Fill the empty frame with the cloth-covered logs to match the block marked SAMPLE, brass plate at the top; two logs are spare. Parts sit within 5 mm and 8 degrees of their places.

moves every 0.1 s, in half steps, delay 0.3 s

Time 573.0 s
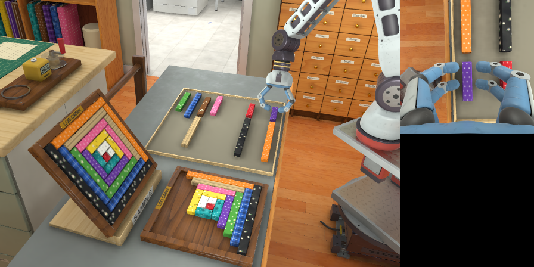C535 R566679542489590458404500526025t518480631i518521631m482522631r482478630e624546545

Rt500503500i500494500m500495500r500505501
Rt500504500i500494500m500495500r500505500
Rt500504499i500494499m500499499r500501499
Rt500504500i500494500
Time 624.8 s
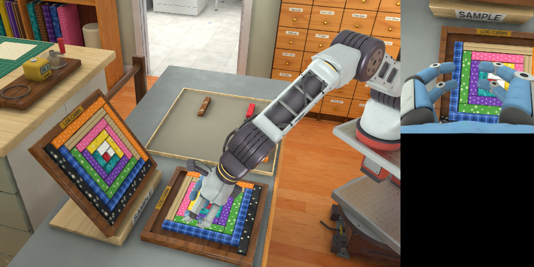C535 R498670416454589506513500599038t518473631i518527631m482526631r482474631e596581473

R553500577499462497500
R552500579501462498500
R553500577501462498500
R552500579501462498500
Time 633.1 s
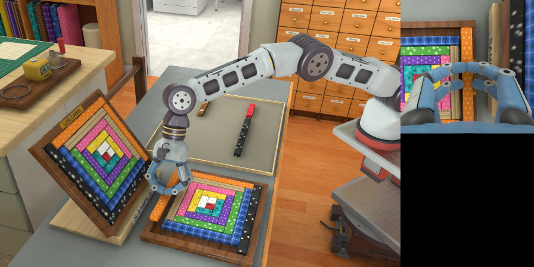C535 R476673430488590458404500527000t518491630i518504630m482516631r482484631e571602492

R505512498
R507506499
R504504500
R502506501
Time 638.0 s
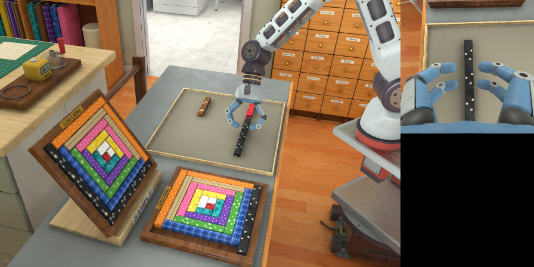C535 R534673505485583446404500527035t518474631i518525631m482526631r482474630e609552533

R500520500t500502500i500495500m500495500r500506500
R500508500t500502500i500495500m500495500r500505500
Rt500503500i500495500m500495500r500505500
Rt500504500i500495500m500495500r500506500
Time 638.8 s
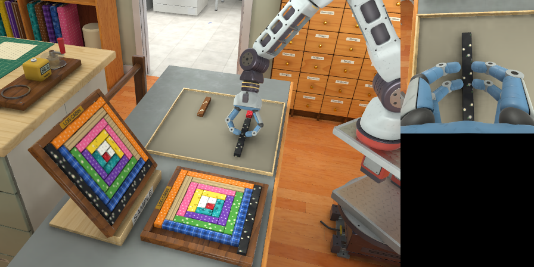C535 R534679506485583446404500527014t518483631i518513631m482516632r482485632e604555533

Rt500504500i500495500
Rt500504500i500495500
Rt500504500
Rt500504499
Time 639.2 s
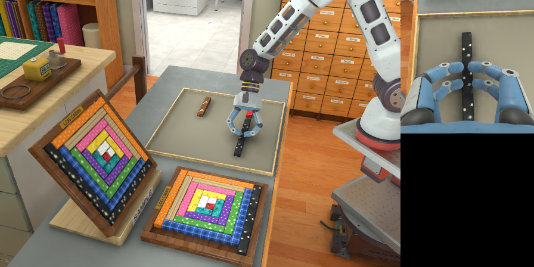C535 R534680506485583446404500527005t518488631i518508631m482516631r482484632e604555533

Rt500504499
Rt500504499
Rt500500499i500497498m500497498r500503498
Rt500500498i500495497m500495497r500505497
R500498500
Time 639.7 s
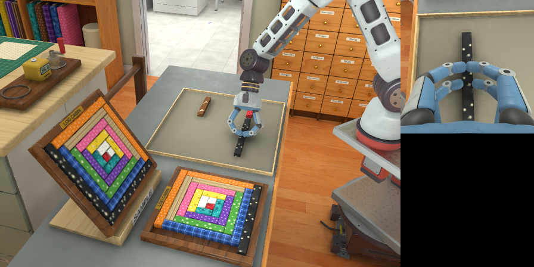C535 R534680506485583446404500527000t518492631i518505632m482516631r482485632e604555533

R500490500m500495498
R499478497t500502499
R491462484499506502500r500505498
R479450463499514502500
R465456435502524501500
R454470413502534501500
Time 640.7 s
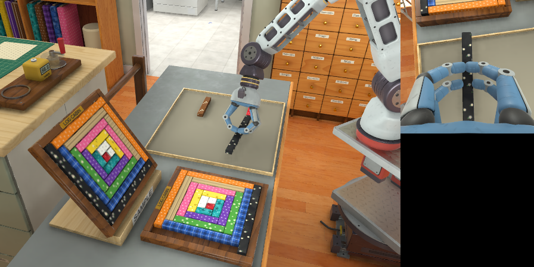C535 R527670494477583450409500541000t518491630i518504630m482516631r482485631e610551527

R454498406499538502500t500501499i500498498
R456498410499538502500
R464500421499534502500
R470498431499528502500
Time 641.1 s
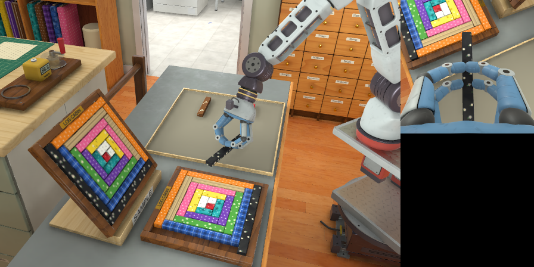C535 R516668472463583459426500567000t518491630i518504630m482516631r482485631e608554513

R474496440499524502500
R476498441497524501500
R477498442497524501500
R477500442497524501500
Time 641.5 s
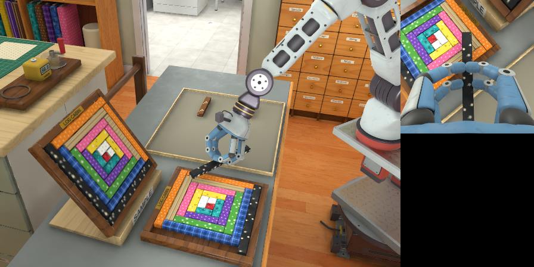C535 R509668456455583468442500582000t518491630i518504630m482516631r482485631e606557504

R477498442499526502500
R473500433500530500500
R472500423500534500500
R469500415499538502500
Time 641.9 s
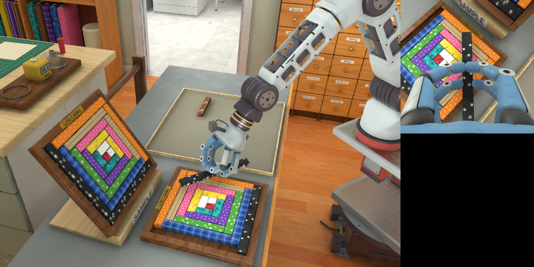C535 R505668446450583475455500589000t518491630i518504630m482516631r482485631e604560498

R469498412499540502500
R469500412499540502500
R470500413500540500500
R471502411499540502500
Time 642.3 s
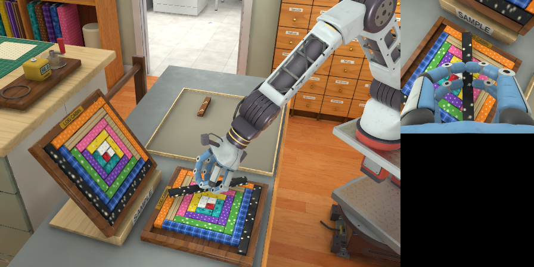C535 R499668432446583487476500597000t518491630i518504630m482516631r482485631e601568486

R473504412499540502500
R477508421499536502500
R482510433500532500500
R489514453499522502500
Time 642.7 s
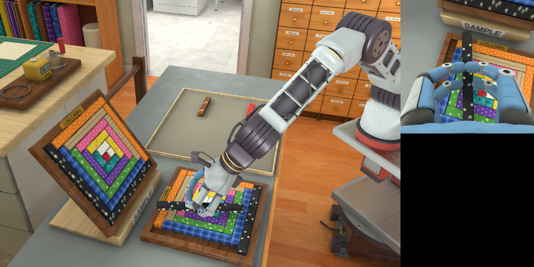C535 R493668414444583502504500600000t518491630i518504630m482516631r482485631e596583471

R492514473501514503500
R495506488
R497508494
hold
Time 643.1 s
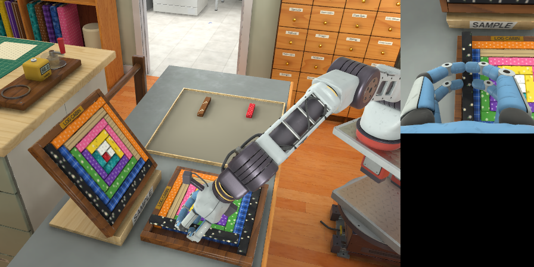C535 R490671401446583515526500596000t518491630i518504630m482516631r482485631e591606458

hold
hold
hold
hold
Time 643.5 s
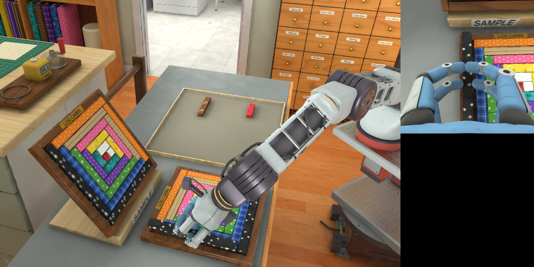C535 R490672399446583516529500596000t518491630i518504630m482516631r482485631e590611456

R501508507497500496500
R500516512498500492500
R500520512
R504520505
R508510502
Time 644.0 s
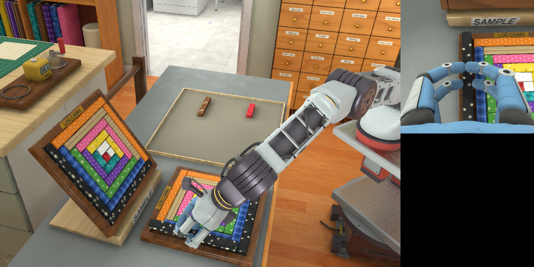C535 R490673400447583516529500596000t518491630i518504630m482516631r482485631e590611456

R512504502
R510504503
R504506500m500496498
R500508500
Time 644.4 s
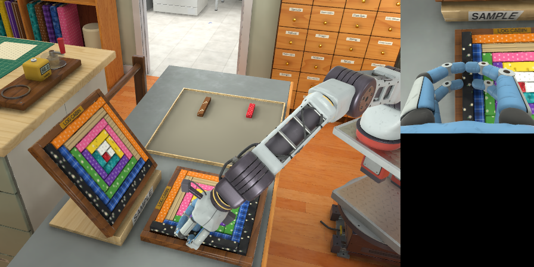C535 R491676401449584515529500596000t518491630i518504630m482516631r482484632e590610457

R500508500
hold
hold
R500500500
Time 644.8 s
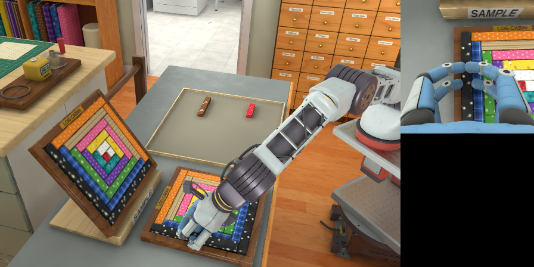C535 R491677402449584515529500596000t518491630i518504630m482515631r482484632e590608457

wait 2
Rt500499500i500500499m500498498r500504497
R502502501t500492501i500509501m500503499r500498498
R502500501t500485501i500519501m500509500r500492499
R503494499t500484502i500521501m500511501r500490500
R501484498m500508500r500492500
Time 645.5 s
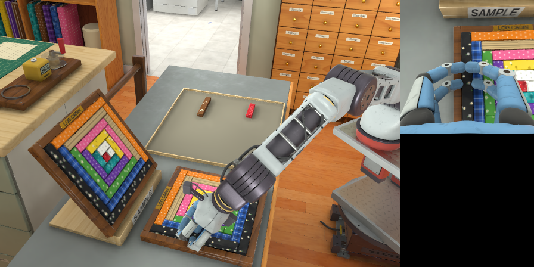C535 R491678401449584515529500596000t518490630i518505630m482516631r482484632e590609457

R500472500t500496501i500507500
R499448502t500499500
R500424504t500501499
R507406513498500499500t500501498
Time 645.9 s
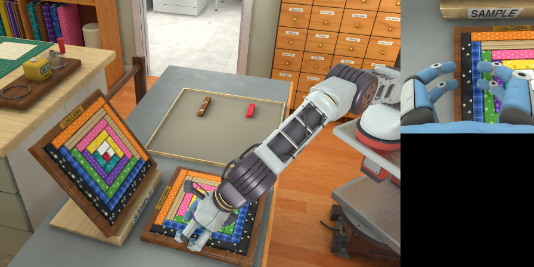C535 R492676401449584516529500596036t518473632i518525631m482525631r482475631e590608457

R515398527499500497500
R529406550498500495500
R541428571498500492500
R552456588498500492500
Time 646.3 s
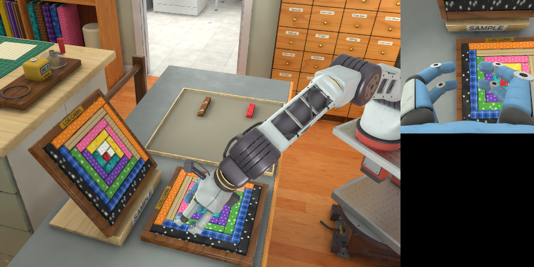C535 R492660403449585515529501596036t518474631i518526631m482526630r482474631e592602459

R557484595499500490500
R555498590499500490500
R546500578499500490500
R532502554499500493500
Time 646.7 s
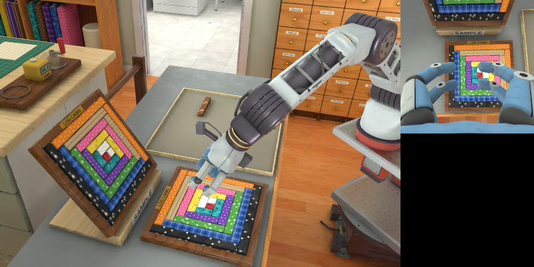C535 R501647418453587513528501596036t518474630i518526631m482526630r482474631e599580470

R518502533498500495500
R510502515
R505500507
hold
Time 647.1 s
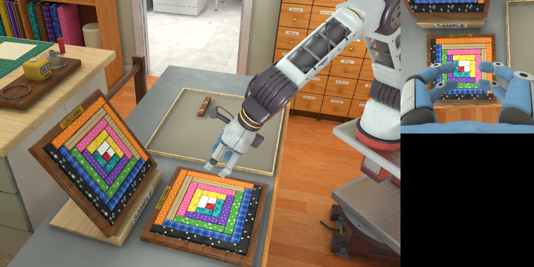C535 R509647432457590512528500596036t518474630i518526631m482526630r482474631e606566482

hold
hold
hold
hold
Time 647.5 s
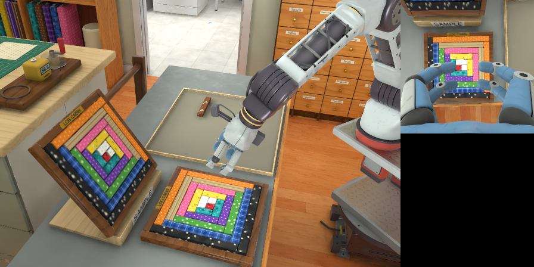C535 R510647433458590512528500596036t518474630i518526631m482526630r482474631e607564483

hold
hold
hold
hold
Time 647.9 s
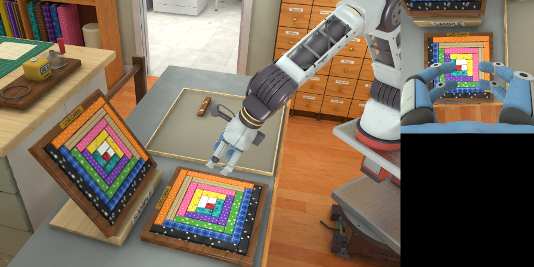C535 R510647433458590512528500596036t518474630i518526631m482526630r482474631e607564483

hold
hold
hold
hold
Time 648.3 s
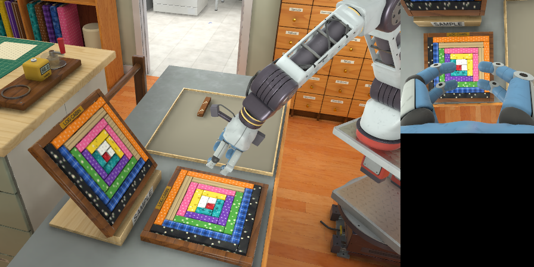C535 R510647433458590512528500596036t518474630i518526631m482526630r482474631e607564483

done
